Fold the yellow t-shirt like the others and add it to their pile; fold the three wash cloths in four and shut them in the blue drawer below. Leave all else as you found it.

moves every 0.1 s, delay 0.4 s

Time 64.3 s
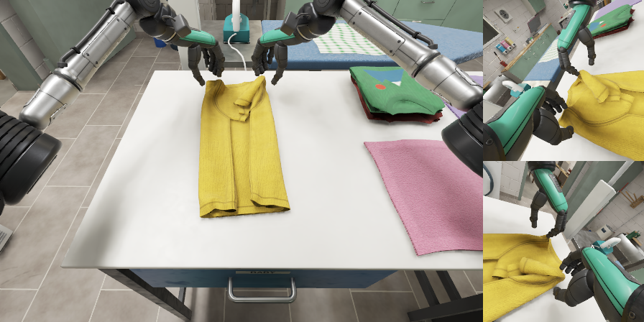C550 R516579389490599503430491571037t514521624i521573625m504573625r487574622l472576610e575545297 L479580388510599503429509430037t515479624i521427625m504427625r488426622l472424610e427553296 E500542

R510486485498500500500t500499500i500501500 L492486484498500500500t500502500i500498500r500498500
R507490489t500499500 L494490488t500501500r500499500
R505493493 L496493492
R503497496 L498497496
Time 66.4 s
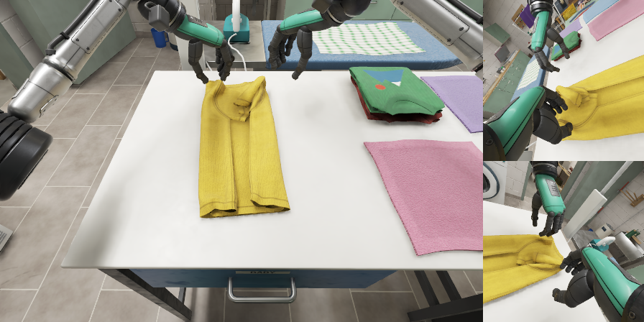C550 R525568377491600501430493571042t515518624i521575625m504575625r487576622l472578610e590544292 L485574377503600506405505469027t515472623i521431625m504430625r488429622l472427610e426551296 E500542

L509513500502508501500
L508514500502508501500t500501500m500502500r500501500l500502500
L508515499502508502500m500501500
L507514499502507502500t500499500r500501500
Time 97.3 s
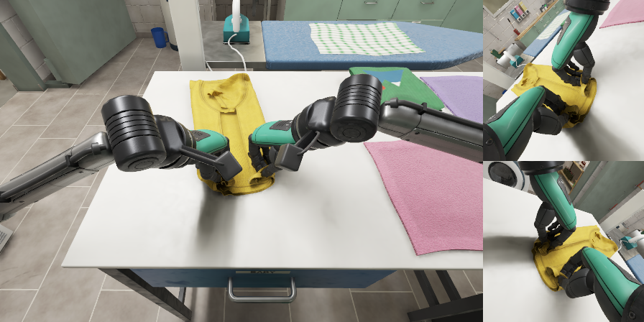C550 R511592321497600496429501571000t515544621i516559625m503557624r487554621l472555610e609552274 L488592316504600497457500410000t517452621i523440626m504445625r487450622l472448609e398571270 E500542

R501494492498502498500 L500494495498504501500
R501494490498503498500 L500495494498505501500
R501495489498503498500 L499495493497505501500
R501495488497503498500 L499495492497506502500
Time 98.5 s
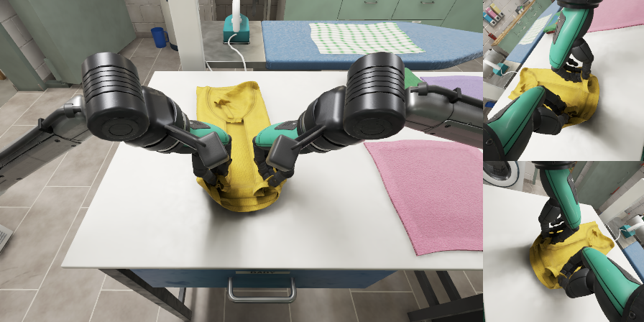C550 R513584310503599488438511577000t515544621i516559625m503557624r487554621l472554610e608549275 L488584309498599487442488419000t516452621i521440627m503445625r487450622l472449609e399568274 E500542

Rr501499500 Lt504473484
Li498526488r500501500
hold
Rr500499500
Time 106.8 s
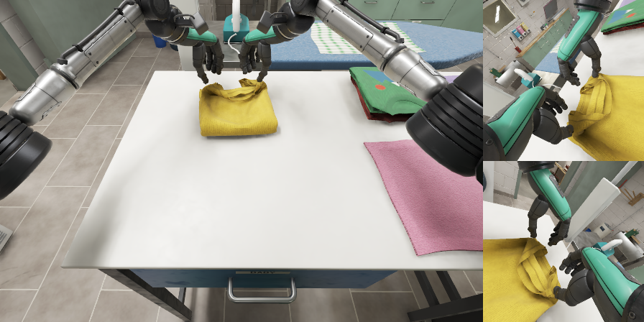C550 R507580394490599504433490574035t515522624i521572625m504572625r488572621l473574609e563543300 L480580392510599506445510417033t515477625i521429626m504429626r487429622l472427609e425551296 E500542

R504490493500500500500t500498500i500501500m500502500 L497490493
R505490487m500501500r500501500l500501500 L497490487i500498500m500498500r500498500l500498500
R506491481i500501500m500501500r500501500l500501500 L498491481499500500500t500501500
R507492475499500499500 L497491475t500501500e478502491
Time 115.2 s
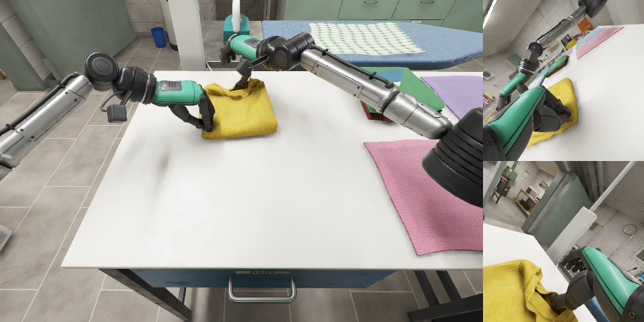C550 R494582399470587540447450569060t515509624i522584625m504584625r487585621l472587609e572554296 L479591352533594509409534476000t515453623i522449626m505453625r487453621l472451609e399569274 E500542

hold
hold
R500500500
hold
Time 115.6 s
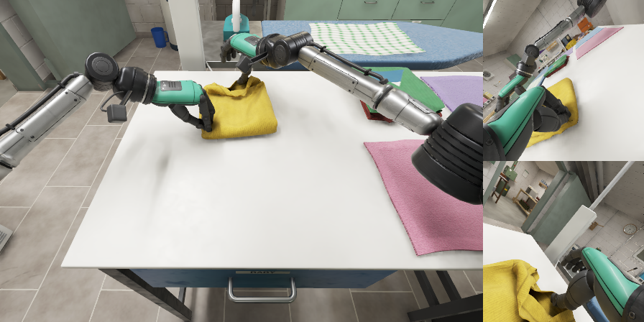C550 R494582402470587540447450569060t515509624i522584625m504584625r487585621l472587609e569553297 L479591352533594509409534476000t515453623i522449626m505453625r487453621l472451609e399569274 E500542

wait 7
R500496499
R500492498
R500487496
R501486495
R500487493
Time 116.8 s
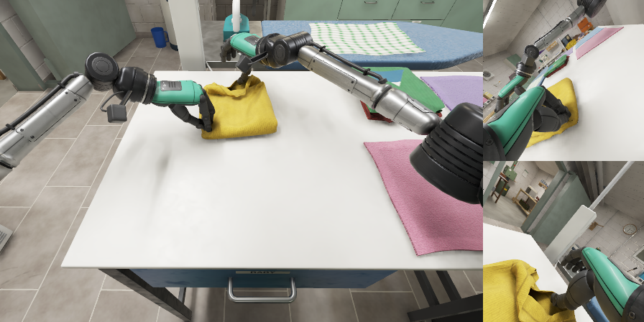C550 R494582402470587540447450569060t515509624i522584625m504584625r487585621l472587609e569553297 L479591352533594509409534476000t515453623i522449626m505453625r487453621l472451609e399569274 E500542

R500490492
R500494489e511497498
R500498486
R499501481
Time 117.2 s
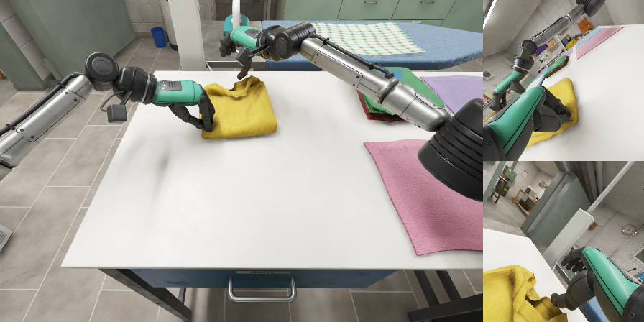C550 R494576400470587540447450569060t515509624i522584625m504584625r487585621l472587609e571551297 L479591352533594509409534476000t515453623i522449626m505453625r487453621l472451609e399569274 E500542

R499503477
R499503476
R499504476
R499504479
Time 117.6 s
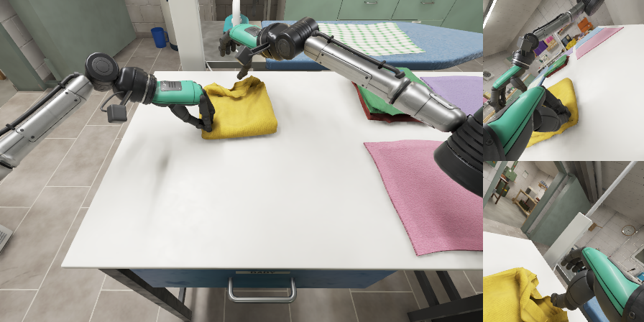C550 R494575396470587540447450569060t515509624i522584625m504584625r487585621l472587609e575551296 L479591352533594509409534476000t515453623i522449626m505453625r487453621l472451609e399569274 E500542

R499505484
R499508489
R499511492
R499515494
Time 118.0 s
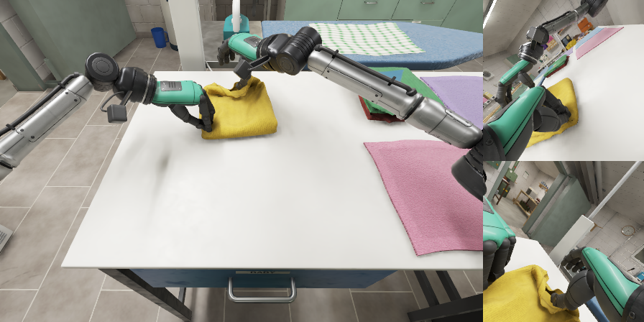C550 R493576386470586540447450569060t515509624i522584625m504584625r487585621l472587609e582555293 L479591352533594509409534476000t515453623i522449626m505453625r487453621l472451609e399569274 E500542

R500516496
R500515497
R500511498e501502499
R500506500
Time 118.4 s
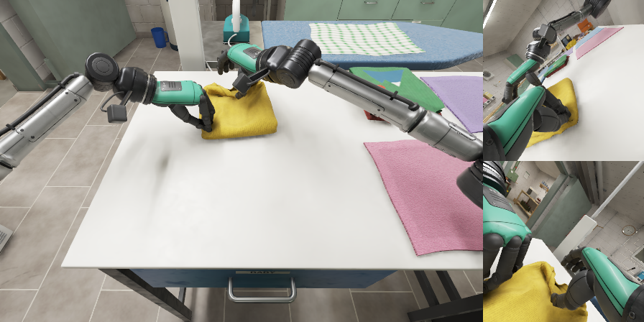C550 R493580381470587540447450569060t515509624i522584625m504584625r487585621l472587609e584558291 L480591352533594509409534476000t515453623i522449626m505453625r487453621l472451609e399569274 E500542

R500502503
R500500506
R500499508
R500499510
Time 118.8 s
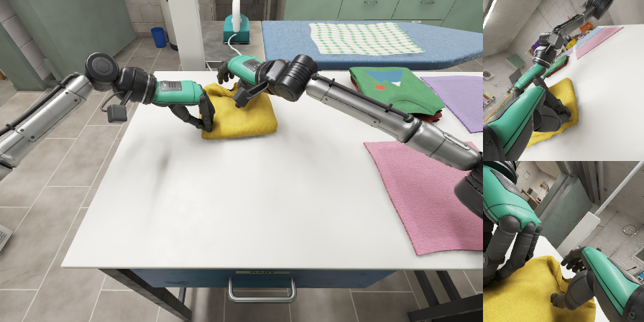C550 R493586380470587540447450569060t515509624i522584625m504584625r487585621l472587609e585560290 L479591352533594509409534476000t515453623i522449626m505453625r487453621l472451609e399569274 E500542

R500500512
R500500513
R500500514
R500500514
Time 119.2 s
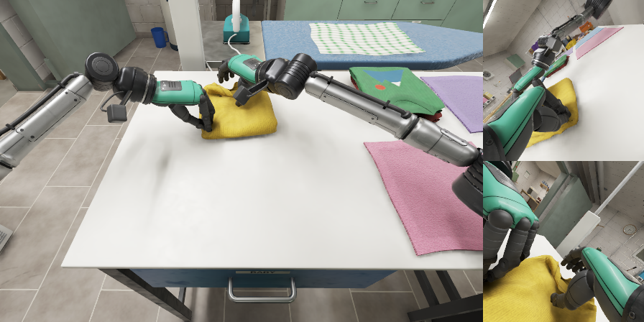C550 R493586383470587540447450569060t515509624i522584625m504584625r487585621l472587609e584559290 L479591352533594509409534476000t515453623i522449626m505453625r487453621l472451609e399569274 E500542

R500500514
R500499514
R500500513
R500500513
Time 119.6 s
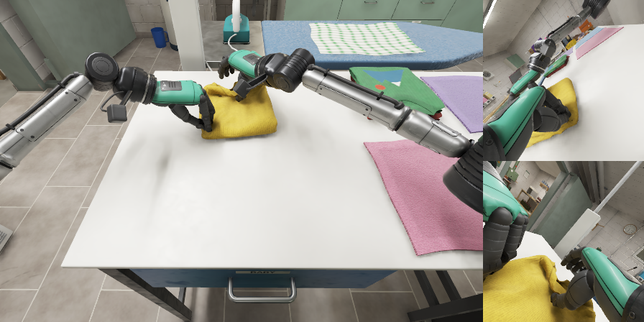C550 R493586389470587540447450569060t515509624i522584625m504584625r487585621l472587609e580557293 L479591352533594509409534476000t515453623i522449626m505453625r487453621l472451609e399569274 E500542

R500499513
R501499514
R501500514
R501499515
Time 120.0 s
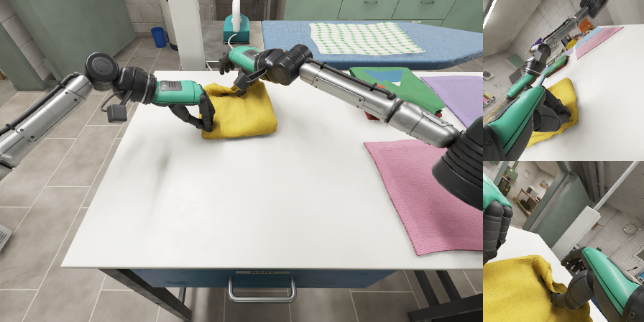C550 R493586394470587540447450569060t515509624i522584625m504584625r487585621l472587609e576555295 L479591352533594509409534476000t515453623i522449626m505453625r487453621l472451609e399569274 E500542

R500499514
R500499512
R500499510
R500499508
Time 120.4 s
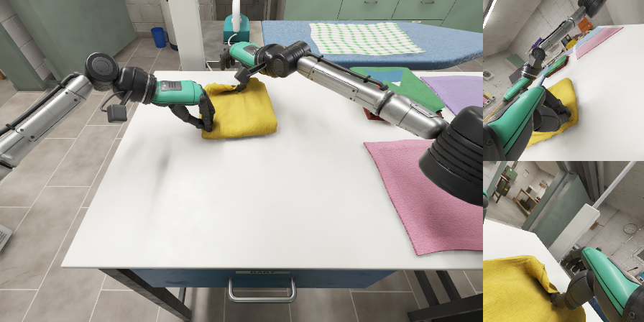C550 R493586401470587540447450569060t515509624i522584625m504584625r487585621l472587609e570553297 L479591352533594509409534476000t515453623i522449626m505453625r487453621l472451609e399569274 E500542

R500499506
hold
hold
R500500500
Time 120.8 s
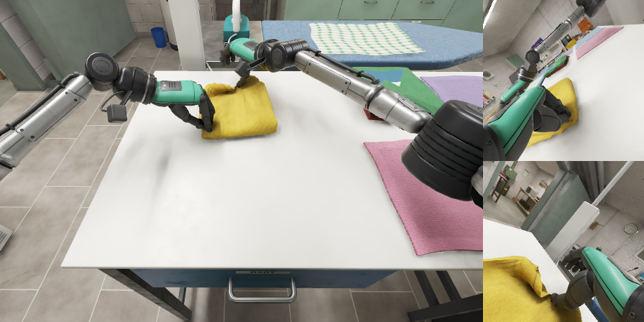C550 R493586405470587540447450569060t515509624i522584625m504584625r487585621l472587609e566552298 L480591352533594509409534476000t515453623i522449626m505453625r487453621l472451609e399569274 E500542

hold
R500499500
R499495498
R499490496e507492501
R499485494
R499481492
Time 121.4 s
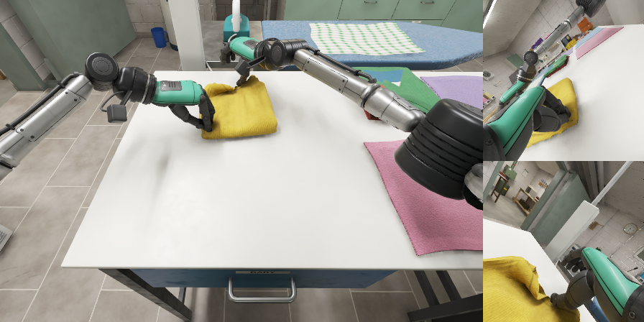C550 R493586406470587540447450569060t515509624i522584625m504584625r487585621l472587609e563552298 L479591352533594509409534476000t515453623i522449626m505453625r487453621l472451609e399569274 E500542

R497483490
R497487489
R496494485499499500500
R495499482500498500500
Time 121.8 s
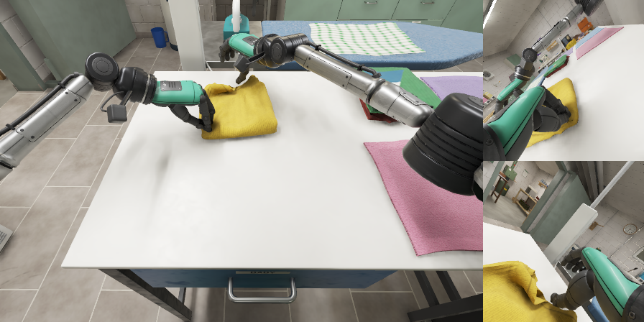C550 R493582405470587540447450569060t515509624i522584625m504584625r487585621l472587609e566550299 L479591352533594509409534476000t515453623i522449626m505453625r487453621l472451609e399569274 E500542

R493502479500497500500
R492503478500496500500
R492504480499496500500
R493505483499497500500
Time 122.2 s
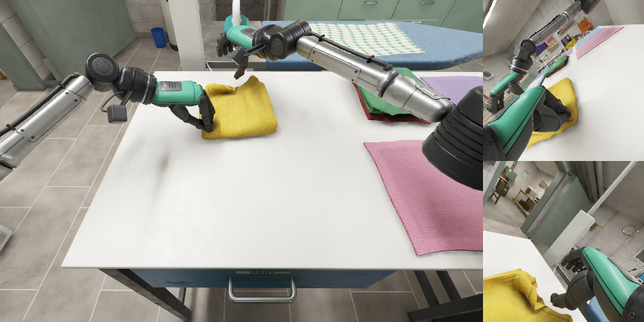C550 R491577400470587540447450569060t515509624i522584625m504584625r487585621l472587609e571548298 L480591352533594509409534476000t515453623i522449626m505453625r487453621l472451609e400569274 E500542

R494507488500498500500
R495510492
R496512495
R497513496
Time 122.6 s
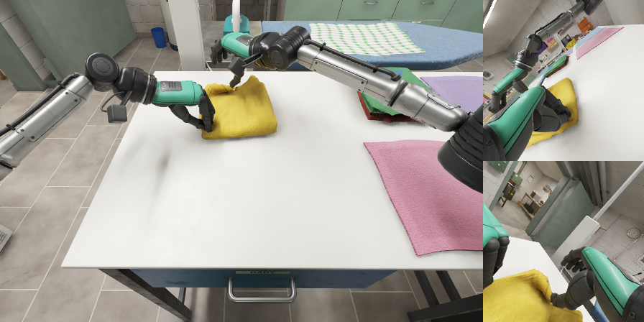C550 R488578391468587538444450566060t515509624i522584625m504584625r487585621l472587609e576550296 L479591352533594509409534476000t515453623i522449626m505453625r487453621l472451609e399569274 E500542

R497512497e499503500
R497508498
R497504500
R496501502
